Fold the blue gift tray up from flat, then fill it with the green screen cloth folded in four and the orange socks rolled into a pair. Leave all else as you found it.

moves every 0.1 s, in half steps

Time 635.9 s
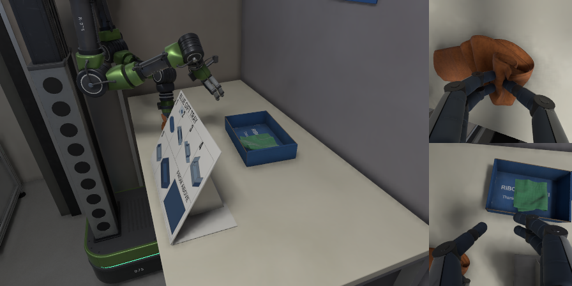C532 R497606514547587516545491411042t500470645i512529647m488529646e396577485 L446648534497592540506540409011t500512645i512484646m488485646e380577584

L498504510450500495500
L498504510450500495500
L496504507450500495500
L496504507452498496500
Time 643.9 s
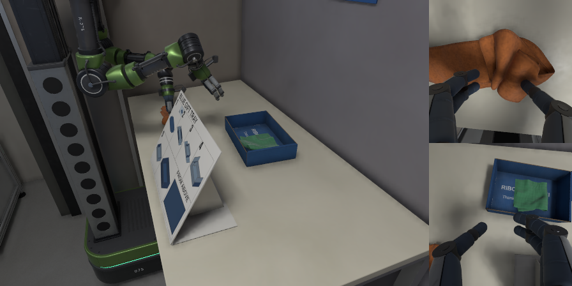C532 R497606514547587516545491411042t500470645i512529647m488529646e396577485 L442646556497599512519512403067t500542645i512458647m488459646e360577595

L499496496502500500500t500495500i500505500m500505500
L498490491504502501500
L499480487506506501500i500505500m500505500
L499474484508508502500t500497500m500502500
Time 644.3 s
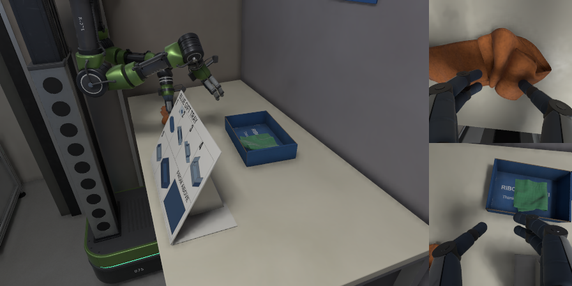C532 R497606514547587516545491411042t500470645i512529647m488529646e396577485 L442644554497599514517514403058t500538645i512463647m488463646e361577595

L503472478512514501500t500493499i500505499m500505500
L502474470518518502500t500499500i500501500m500501500
L499478465522520503500t500501500
L498484463524522503500i500499500
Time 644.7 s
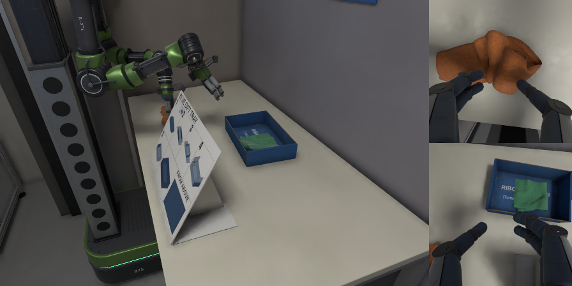C532 R497606514547587516545491411042t500470645i512529647m488529646e396577485 L443641550498597523508524403054t500536645i512465647m488465646e365577594

L496488462524522501500
L498490463524522501500
L495494464525520499500
L497498467525520499500
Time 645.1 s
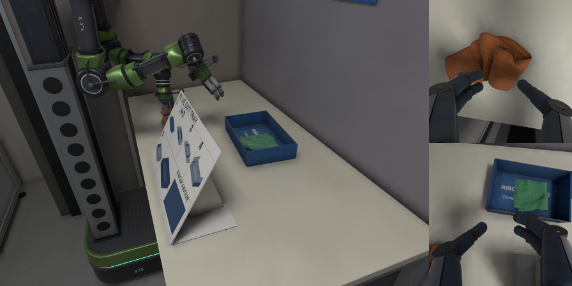C532 R497606514547587516545491411042t500470645i512529647m488529646e396577485 L442639545501593536497536407055t500536645i512465647m488465646e371578591

L497502469525520499500
L498504471525520499500
L497510475525520497500
L496514479526518495500
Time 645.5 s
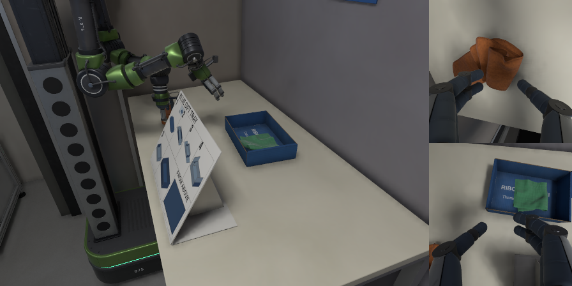C532 R497606514547587516545491411042t500470645i512529647m488529646e396577485 L442640541506587549488549414055t500536645i512465647m488465646e376578587

L498518483526518495500
L497522485526516495500
L498524489526514495500
L497526493524510495500
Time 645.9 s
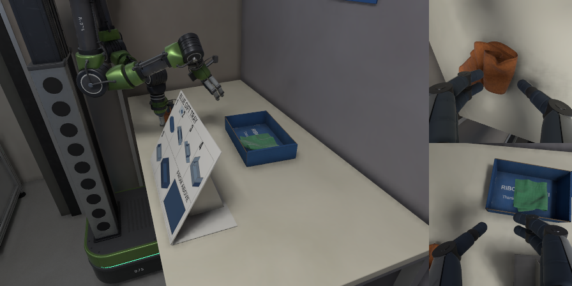C532 R497606514547587516545491411042t500470645i512529647m488529646e396577485 L443644539513579559482561423055t500536645i512465647m488465646e380577582

L497522497519506496500
L498516500513504497500
L498508500509502498500
hold
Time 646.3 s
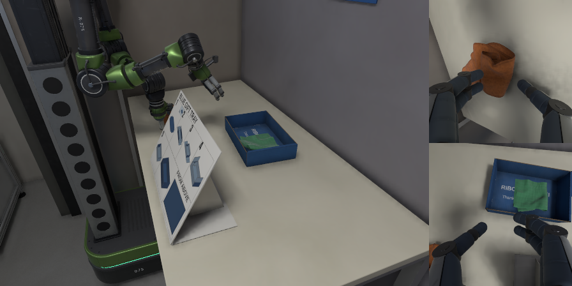C532 R497606514547587516545491411042t500470645i512529647m488529646e396577485 L443646539516574565481567428055t500536645i512465647m488465646e382577579

hold
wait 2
L498500502t500495500i500505500m500505500
L497502503
L497504505t500495500i500505500m500505500
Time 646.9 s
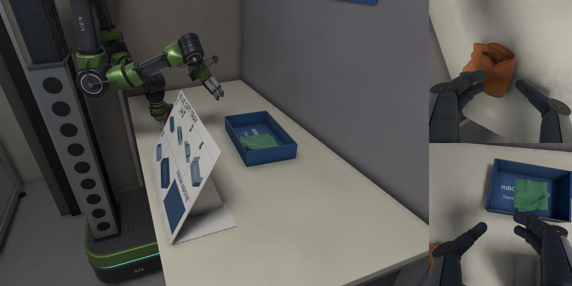C532 R497606514547587516545491411042t500470645i512529647m488529646e396577485 L443646539516574565481567428048t500533645i512468647m488468646e382577579

L496504507502500498500t500495500i500505500m500505500
L496504507t500495500i500505500m500505500
L496504507504500499500t500495500i500505500m500505500
L497504505504500499500t500495500i500505500m500505500
